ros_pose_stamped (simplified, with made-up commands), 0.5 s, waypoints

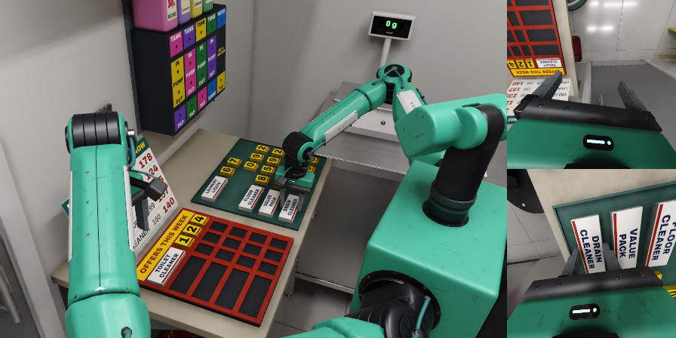R 460 -242 924, 0 0 -100, 98 21 0, 43. L 520 359 1211, 0 0 -100, 0 100 0, 110. Camera 65 701 1730, 41 -72 -56, -85 -52 5
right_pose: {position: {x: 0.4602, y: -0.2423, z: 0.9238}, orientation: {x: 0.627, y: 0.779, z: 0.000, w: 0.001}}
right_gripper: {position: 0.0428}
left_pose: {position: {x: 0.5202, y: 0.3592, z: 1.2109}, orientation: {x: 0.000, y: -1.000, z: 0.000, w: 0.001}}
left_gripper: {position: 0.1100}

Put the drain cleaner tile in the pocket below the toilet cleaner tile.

right_pose: {position: {x: 0.4630, y: -0.2264, z: 0.9534}, orientation: {x: 0.631, y: 0.776, z: 0.002, w: -0.002}}
right_gripper: {position: 0.0330}
left_pose: {position: {x: 0.5201, y: 0.3586, z: 1.2111}, orientation: {x: -0.004, y: -1.000, z: -0.001, w: 0.001}}
